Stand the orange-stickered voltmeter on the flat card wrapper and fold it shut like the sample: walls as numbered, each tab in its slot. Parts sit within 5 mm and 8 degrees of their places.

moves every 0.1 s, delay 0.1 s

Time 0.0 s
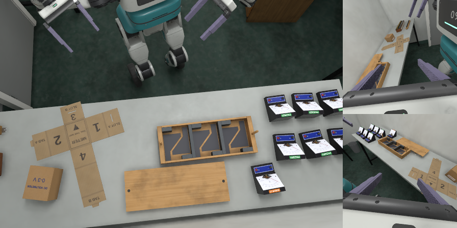C575 R412726390553567448426506433128e354748451 L524725402431551448458531585128e597754468

hold
B504500496
B515500486
B529499473
B542499461
R500501498 B551498452
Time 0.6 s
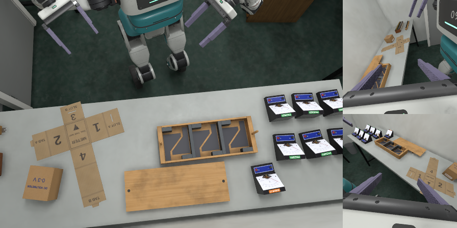C575 R410726385549567444421505439128e357748450 L523725388428551453465531588128e601754448

L499500499 B557497447
R499500500 L499500499 B559497445
B556497446
B551497451
B542498460
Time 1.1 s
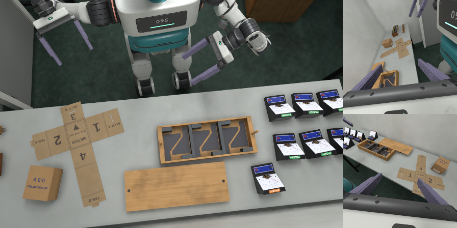C575 R403726370536567435410505456128e364749444 L514725350420551469484530594128e602754392

B530499471
R501500501 B516500484
L501499503
hold
hold
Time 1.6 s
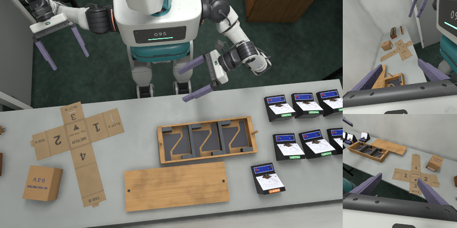C575 R400726366532567433408506461128e366748443 L510725340418551474489531595128e601754377

R500500499
hold
hold
hold
L517500483502492501500
L535501467504484501500
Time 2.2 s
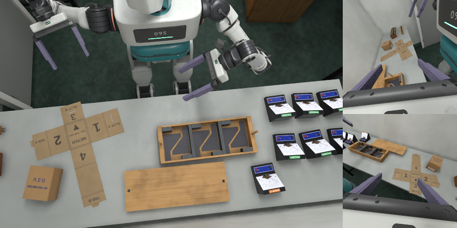C575 R400726366532567433408506461128e366748443 L511725340418551473487530594128e602754379

L542503462505482501500
L541504462504482501500
L541505462504481501500
L541506462504481502500e506499510
L542508463504481502500e504500508
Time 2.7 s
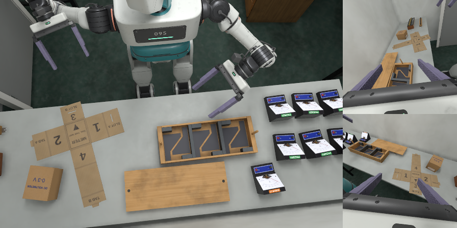C575 R400726366532567433408506461128e366748443 L534727318431552451455521586128e608752387

L541510463505481501500
L541511464505481501500
L541513464504481501500
L541516465504482501500
L540517466504482501500
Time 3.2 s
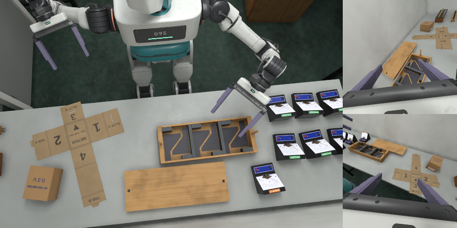C575 R400726366532567433408506461128e366748443 L558733298450556434426512567128e610751390

L540518466504481501500
L539520467504481501500e496502494
L538523468504481501500e494503492
L538525468504481501500e493503491
L537527469504481501500
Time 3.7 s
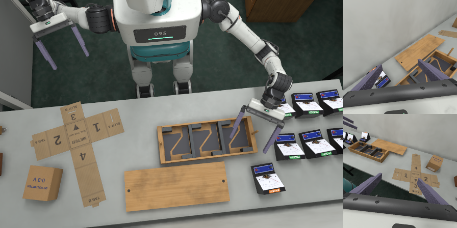C575 R400726366532567433408506461128e366748443 L580745280473561425408506538128e608752387

L536529471504481501500
L535530472504482501500
L534532473504482501500
L532535474504481501500
L529535476504482501500
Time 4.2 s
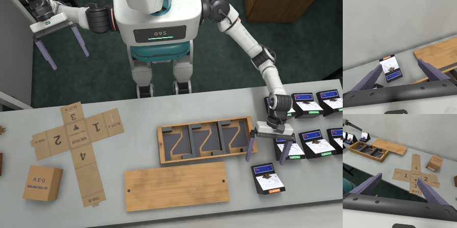C575 R400726366532567433408505461128e366748443 L600762264498567426400501504128e602753379

L523529482503485501500
L516521488502489500500
L507511493501494500500
hold
hold
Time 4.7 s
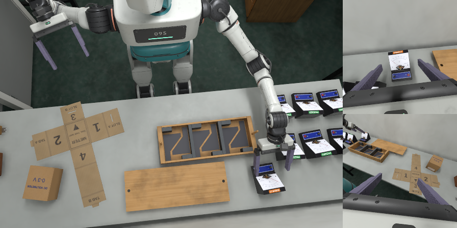C575 R400726366532567433408506461128e366748443 L610774257512571430401500483128e598753374

hold
hold
L503515485
L506530471
L506536467
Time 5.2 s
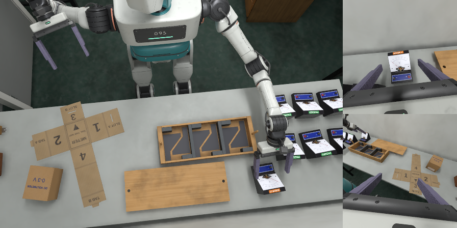C575 R400726366532567433408505461128e366748443 L611780251512571430401500483128e595752370

L507535470
L506529477
L504521485
L503511492
hold
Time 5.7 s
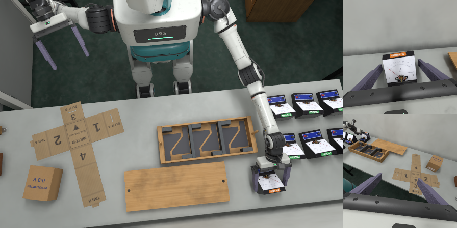C575 R400726366532567433408505461128e366748443 L614794240512571430401500483128e586747360

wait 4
L500500500500500500491
hold
hold
hold
L500500500500500500491
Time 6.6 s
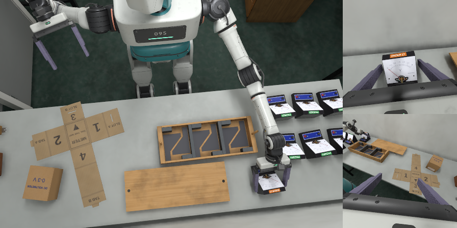C575 R400726366532567433408506461128e366748443 L614794240512571430401500483119e586747360

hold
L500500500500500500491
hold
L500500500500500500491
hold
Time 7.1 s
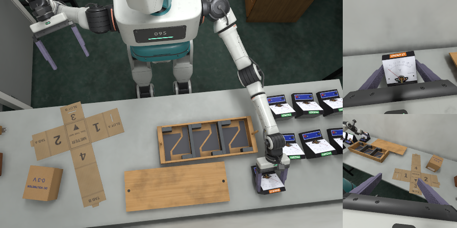C575 R400726366532567433408506461128e366748443 L614794240512571430401500483100e586747360

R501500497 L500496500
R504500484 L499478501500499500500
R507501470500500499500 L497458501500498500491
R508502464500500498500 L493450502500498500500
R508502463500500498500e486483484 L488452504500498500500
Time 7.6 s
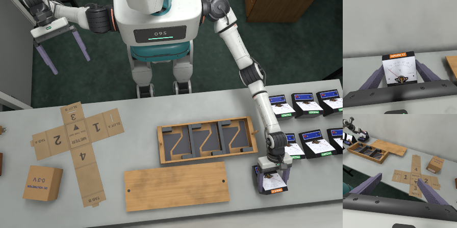C575 R403727357533567433408507461128e362743439 L613782240514570430402500481101e589744360

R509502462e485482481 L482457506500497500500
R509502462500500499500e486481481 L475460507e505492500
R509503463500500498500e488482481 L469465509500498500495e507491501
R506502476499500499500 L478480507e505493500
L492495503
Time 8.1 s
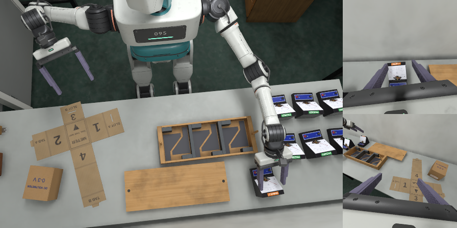C575 R408728337536567435409510460128e355733429 L600760244517570431403501476086e592741361

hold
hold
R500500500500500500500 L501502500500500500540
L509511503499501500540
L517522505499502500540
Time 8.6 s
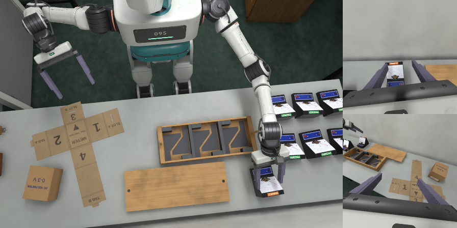C575 R408728336535566434409509460128e355733429 L600760245517570431403500477086e593742362

L518529503499502500540
L514532499498502500530
L511533496498502500500
L509533494498502499500
L506533493498502499500
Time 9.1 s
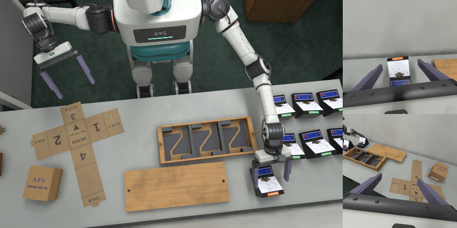C575 R408728337535566434409509460128e355733429 L609777245514568428402500480128e595748367

L504533491499502500500
L504533489499502500500
L504531489498502500500
L503525491
L502517493
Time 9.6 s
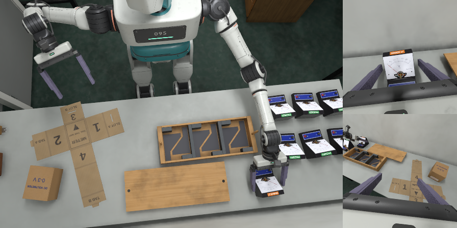C575 R408728336535566434409509460128e355733429 L611795240512566426401500484128e589750363

L500509496499500499500
hold
R500500500
hold
hold
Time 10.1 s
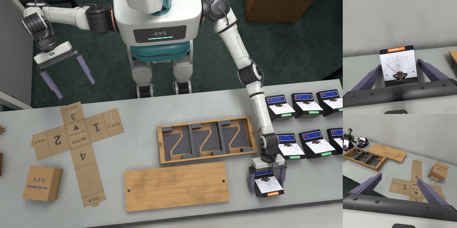C575 R408728336535566434409509460128e355733429 L611798238512565425401500484128e587750362

L501500500500500500460
L501500500500500500460
L500500500500500500460
L500500500500500500460
hold
hold
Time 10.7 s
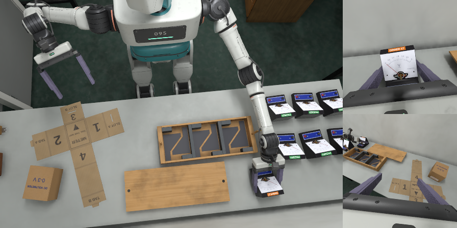C575 R408728336535566434409509460128e355733429 L612798238512565425401500484100e587749362

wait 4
L500496500
L500488500
R502500493 L499474500500500500500
R504500481500500499500 L497458501500499500500
R506502472 L492450502500498500500
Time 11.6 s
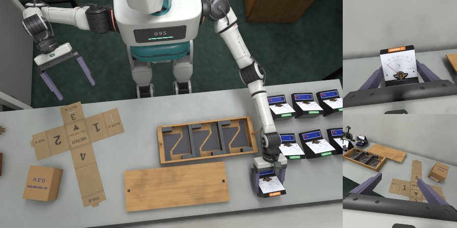C575 R409728332536566434409510460128e354731427 L611788239513565425401501484100e590747363

R506503470500500499500 L487449504500497500500
R507503470500500499500 L480453507500497501500e503495500
R507503470500500499500 L473458510500497501500
R508504471500500499500 L465465511500498500500
R508506471499500499500 L460471513500498500500
